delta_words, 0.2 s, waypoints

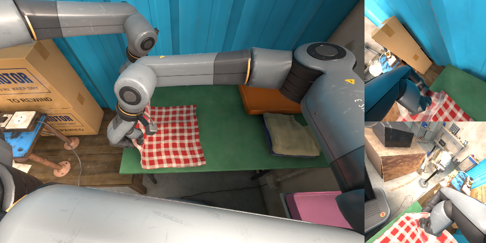R -149 448 197, 20 98 6, -92 21 -33, 0, tips 17 32 122, 23 45 123, 6 45 123, -13 47 121. L -169 446 462, 21 98 -5, 95 -21 -23, 0, tips 17 -33 122, 23 -46 123, 6 -45 123, -13 -47 121. Base. Head 8 58. Camera 639, 0 85 53, 100 0 0

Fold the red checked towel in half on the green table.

R right 19 down 14 cw 4t501509498i499494497m500498499r500500500 L right 19 down 15 away 1 ccw 2t502492498i499506498m500502499r499499500 B500500500
